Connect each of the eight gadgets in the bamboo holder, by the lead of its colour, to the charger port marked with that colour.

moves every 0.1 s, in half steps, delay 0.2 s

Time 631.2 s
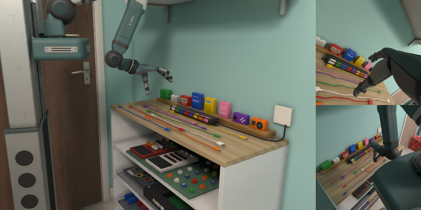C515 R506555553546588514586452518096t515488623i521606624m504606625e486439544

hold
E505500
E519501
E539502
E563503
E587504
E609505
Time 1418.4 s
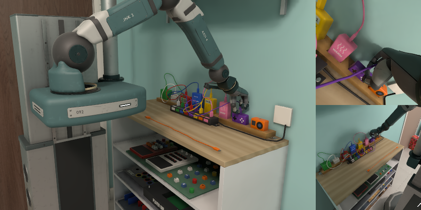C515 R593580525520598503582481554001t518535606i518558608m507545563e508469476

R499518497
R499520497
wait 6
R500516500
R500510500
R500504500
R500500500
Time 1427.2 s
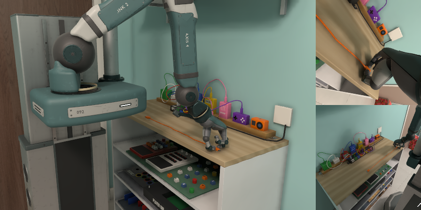C515 R554597465511597480588500548002t518534606i518558607m507544568e508458455

R500494500t500503498i500497498m500501498
R500486500t501504498i501496498m500501498
R500480500m500501498
R498482499
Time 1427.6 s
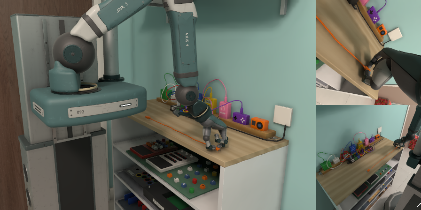C515 R554596465511597480588500548002t518534606i518558608m507545565e507457455

R498490499t500503499
R501496498m500500501
hold
hold
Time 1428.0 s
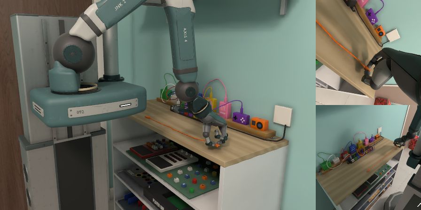C515 R554593465511597480588500548002t518534606i519558608m507545563e506455454

hold
R518476516504502500500
R537456535508504503500
R544460557511504505500
R544476571511504505500
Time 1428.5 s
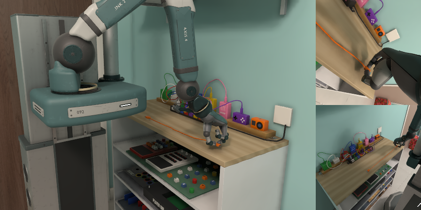C515 R557590467510598482588499547002t518534606i519558608m507545564e503452455

R542490582512502503500
R541498588512500503500
R537500590511500505500
R535500589511500505500
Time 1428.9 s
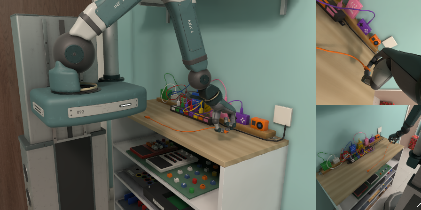C515 R566586483506599490589499545002t518534606i519558608m507545564e503454461

R527502584511502505500t500504499i500495498
R517502577509502504500i500496498
R506502568508500503500t500503499
R497502560508498503500
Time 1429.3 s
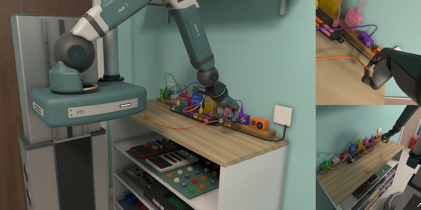C515 R573586501502600497590499544002t518534606i518557608m507545564e505459469

R493504552506500502500
R491504547506500502500
R489504543505498503500
R488504540505498503500
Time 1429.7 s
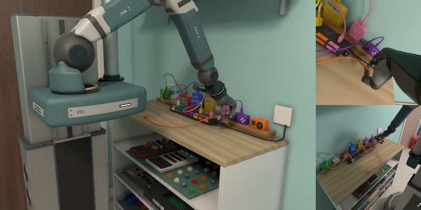C515 R573587514500600502590499544002t518534607i518557608m507545564e504462474

R487502535
R485500531503498502500
R485500526503500502500
R487500525503500502500
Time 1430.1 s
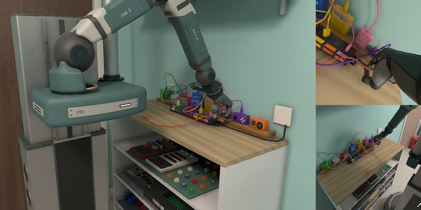C515 R570587522498600505589499545002t518534607i518557608m507545564e503463477

R487500525503500502500
R487500525
R487500525503498502500
R486500522
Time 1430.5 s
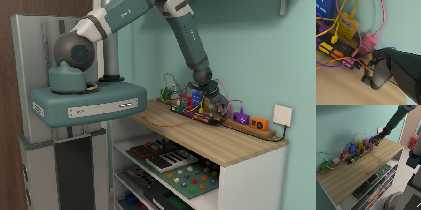C515 R567588527497600507589500545002t518534607i518557608m507545564e502463480

R491500513
hold
hold
hold
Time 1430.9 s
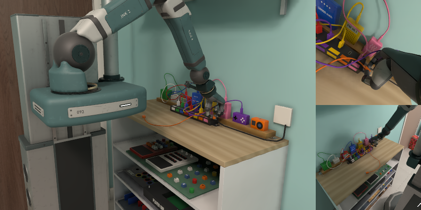C515 R565588531496600508589500546002t518534607i518557608m507545564e502464481

hold
R500504500i501497499m500499501
R500510500m500499502
R498512499
R498512499m500500502
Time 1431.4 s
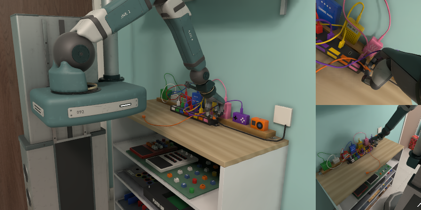C515 R565589531496600508589500546002t518534606i519557608m507544565e502464481

R498510499
R500508500
R500508500m500500501
R500510500
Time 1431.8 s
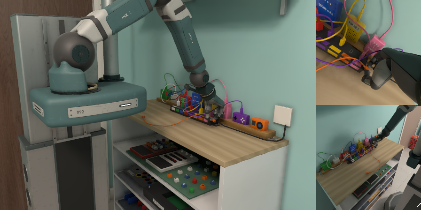C515 R565591531496600508589500546002t518534606i519557608m507544567e503466482

R500510500
R500508500
R498506499
R498506499502502501500
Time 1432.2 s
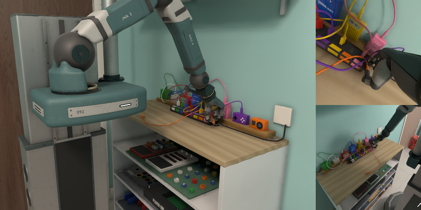C515 R565592531496600508589500546002t517534606i519557608m507544568e503467482

R497504498502504501500
R497500498503506502500
R496498500506506502500
R496500500506508502500
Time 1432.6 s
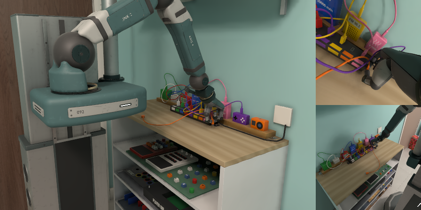C515 R565593531495599510590500543002t517534606i519557608m507544568e503467482

R495500497506510502500
R495500497508510503500
R496500500509512504500
R497500501509512504500i500496498m500500499
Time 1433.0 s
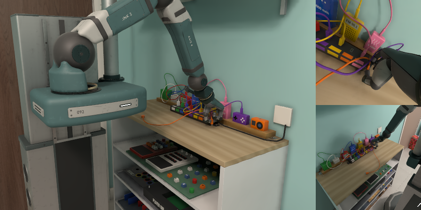C515 R564593531494599516593499537002t517534606i519558608m507544568e503467482

R497500501509512504500t501504499m500500498
R498500499509514504500
R498500499511514502500m500500498
R497500501511514502500t501504498
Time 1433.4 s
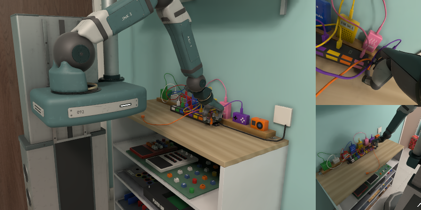C515 R563593531493597524596500528002t517534606i518558608m507544566e503467482

R497500501511512502500
R497500501511512502500
R499500502506508502500
R500500500
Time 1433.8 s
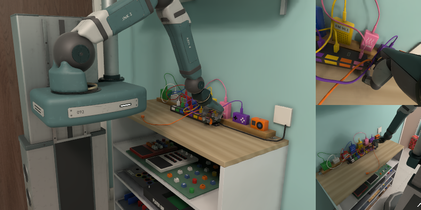C515 R563593532494595532598500519002t517534606i518558609m507544565e503467482

hold
hold
R500500500500500500500
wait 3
R500502500
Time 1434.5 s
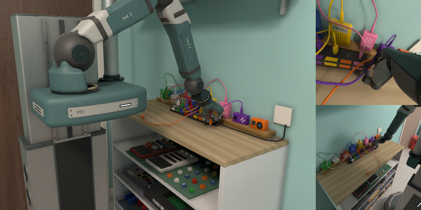C515 R562593532494594533598500518002t517534606i518558609m507544565e503467482

R500504500
R500504500
R501504498497496498500
R503502499494494498500
R504502498492492497500
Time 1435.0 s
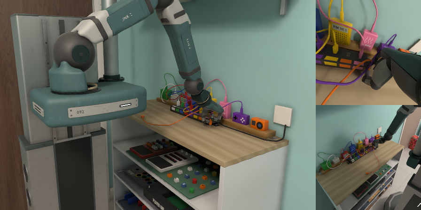C515 R562594531494594532598500519002t517534606i518558608m507544565e504468482

R502500497492490497500
R502500497489488498500
R503500499489488498500
R501500498489488498500t500503499i501497498
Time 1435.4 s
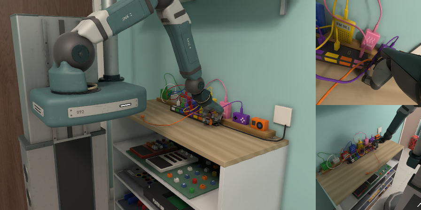C515 R563594531493596526597500526002t518534606i518558608m507544565e504467482

R501502498489486498500m500500502
R501502498489486495500
R501500498491486496500i500497499
R501500498491486496500
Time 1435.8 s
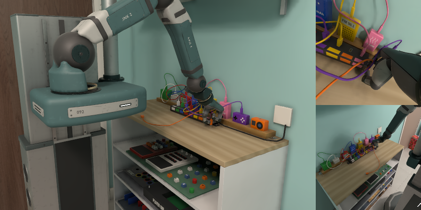C515 R563594530494598517594500535002t518534606i519557608m507544566e504467482

R501500498491486496500
R500500500491486496500
R500502500492486495500
R501502498492486495500
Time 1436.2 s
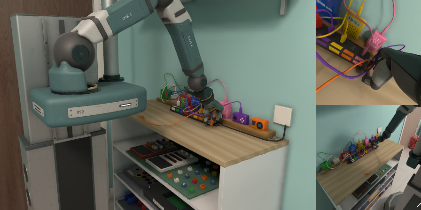C515 R563594530495599510590500544002t518534606i518558608m507544567e503467482

R501500498492486495500
R500500500492486495500
R500502500492486495500
R501502498492486495500
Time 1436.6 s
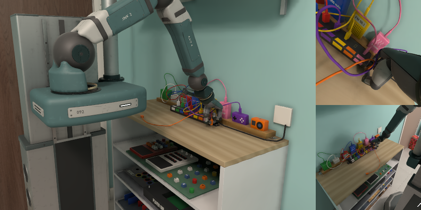C515 R564594529499600503585499553002t518534606i518558608m507544567e503467482

R501502498492488495500
R500500500495492497500
Rm500500501
Ri501496499
